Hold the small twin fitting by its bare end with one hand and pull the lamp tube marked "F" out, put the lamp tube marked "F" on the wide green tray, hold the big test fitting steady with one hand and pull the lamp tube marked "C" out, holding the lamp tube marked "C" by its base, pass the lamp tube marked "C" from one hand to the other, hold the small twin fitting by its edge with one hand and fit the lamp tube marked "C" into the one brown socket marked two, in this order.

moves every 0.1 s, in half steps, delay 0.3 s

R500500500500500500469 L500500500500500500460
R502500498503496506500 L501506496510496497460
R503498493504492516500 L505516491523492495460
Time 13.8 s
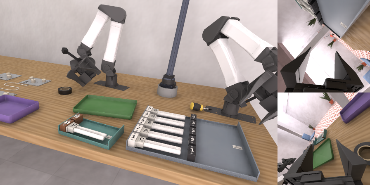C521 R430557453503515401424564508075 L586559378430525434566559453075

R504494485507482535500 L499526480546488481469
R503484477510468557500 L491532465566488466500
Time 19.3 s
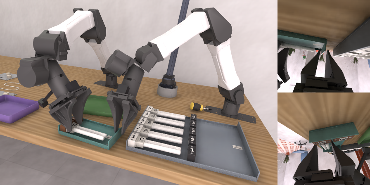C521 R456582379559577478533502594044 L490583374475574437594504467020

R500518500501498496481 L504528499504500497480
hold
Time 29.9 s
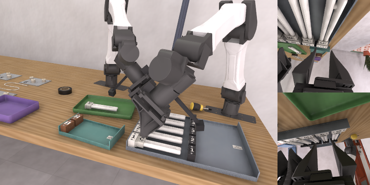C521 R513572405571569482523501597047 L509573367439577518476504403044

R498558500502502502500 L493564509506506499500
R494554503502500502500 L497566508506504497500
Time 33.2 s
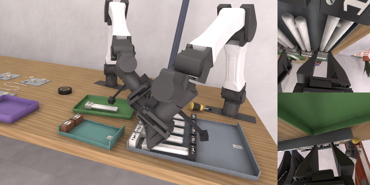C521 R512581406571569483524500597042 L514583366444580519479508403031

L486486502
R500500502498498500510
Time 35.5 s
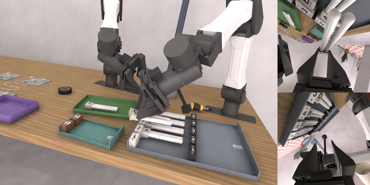C521 R512554401586531459551447567046 L502562374417556508516537408031

R466434628566486428500 L508354616609490559500
R485450605553488446500 L529372617602500550500
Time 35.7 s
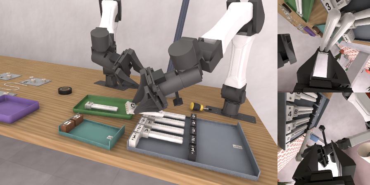C521 R509548403588517456542427555046 L500559380411544507523559422031

R508460568535494465500 L544394611591508542500
R526466527 L541422587565510529500
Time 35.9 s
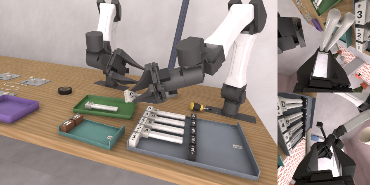C521 R506544409589506455525411539046 L498552386405530508520578441031

R534472499503500492500 L533446562541508520500
R535476491 L520460538
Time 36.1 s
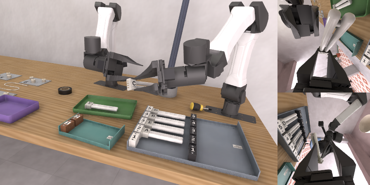C521 R504543418590499457510403523046 L500546394402518511513592463031

R525478488494500499500 L511470523
R512480488
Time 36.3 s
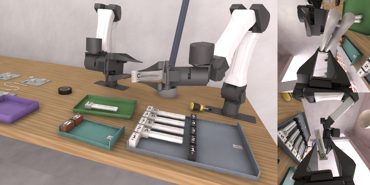C521 R505541421591496458504401516046 L503542401402509515506598482031

hold
hold
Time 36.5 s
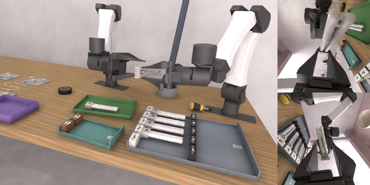C521 R508541421591496460502401515046 L505540404402505516504599490031

hold
R505498489500502500500
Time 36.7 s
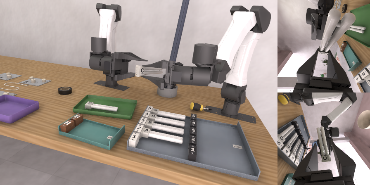C521 R509540421592495460502401516046 L505539405401504516502600491031

R508506485502502502500
R513512480
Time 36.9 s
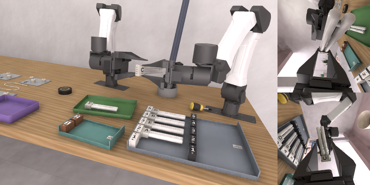C521 R509540420591495460502401517046 L505539405401503516502600492031

R518516473504502501500
R524516470
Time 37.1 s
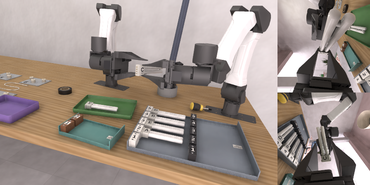C521 R509540420591495460502401517046 L505539405401503516502600492031

R530512469
R533506473
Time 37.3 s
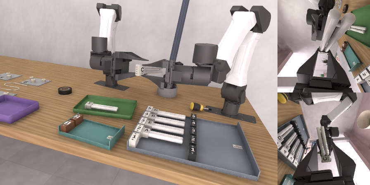C521 R510540420591495460502401517046 L505539405401503516502600492031

R531502477500502502500
R523502480
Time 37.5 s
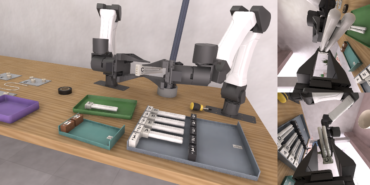C521 R512541418592496460502401515046 L505539405401503516502600492031

R516502486500502502500
R510504486
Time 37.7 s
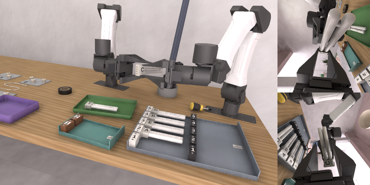C521 R514541418592496460502401515046 L505539405401503516502600492031

hold
hold
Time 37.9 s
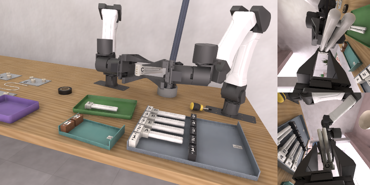C521 R516541417592496461502401515046 L505539405401503516502600492031

hold
R503504492500500502476
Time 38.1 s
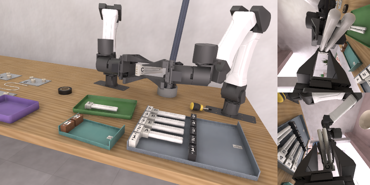C521 R516541417592496460502401515046 L505539405401503516502600492031

hold
hold
hold
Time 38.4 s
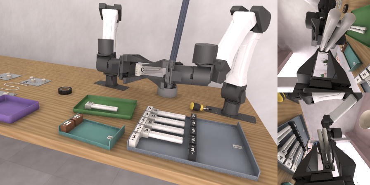C521 R516541416592496460503401515046 L505539405401503516502600492031

hold
R503504492502502500494
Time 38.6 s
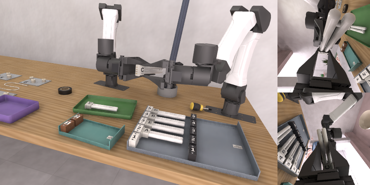C521 R517541416592496460503401516026 L505539405401503516502600491031

hold
hold
L506486511499504504523
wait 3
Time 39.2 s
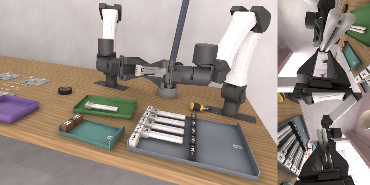C521 R517541416592496460503401515025 L505539405401503516502600491031

R501502494500500500500 L503488510
R497496505498498500500 L503494504498500502500
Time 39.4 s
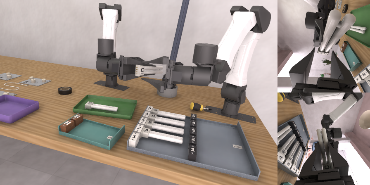C521 R517541416592496460503401515025 L505539405401503516502600492054

R490490518496496501500 L502498500498500500500
R479490525498494500500 L510500501498502500500
R469494527504496499500 L522502501498504500500
R455500508518504499500 L540504494500506498500
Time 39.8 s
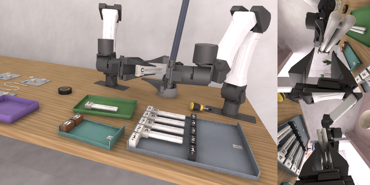C521 R516541416592496460503401515025 L505539405401503517502600492054

R445510482536512499500 L555508478499502496500
R430528445563528499500 L559510449497490490500
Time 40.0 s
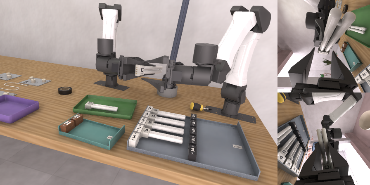C521 R515541417592496461503401516025 L506539405401503516502600492054

R415544415587542500500 L550520424495474480500
R404550405603552501500 L533552406490456459500
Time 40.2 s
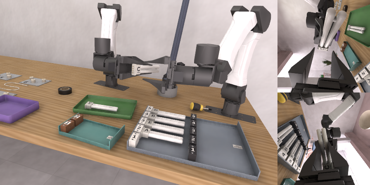C521 R512541417591497460503401514026 L507539403401504517502600491054

R395558414614558504500 L518586398483440436500
R393574441624558503500 L520608400474434415500
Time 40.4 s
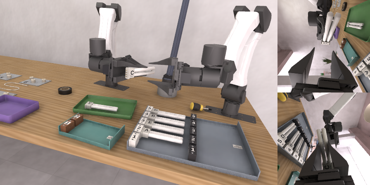C521 R507543414589502454503400501026 L512539399401505513504599490054

R394588467634556501500 L533624408467436396500
R409592475638554503500 L538636424465444382500
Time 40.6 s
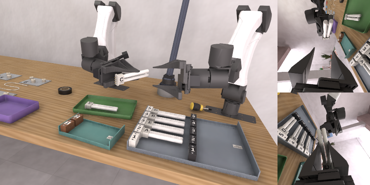C521 R500545406583512445502402480026 L514542393401512504511599490054

R429592472638552505500 L533638435464456372500
R451596467639552510500 L516626445457466369500
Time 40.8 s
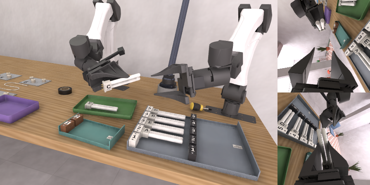C521 R492548400575527439497410457026 L514547386404527488528595487054

R465596467638550517500 L501614451451474368500
R476594473631548526500 L492594469444484375500
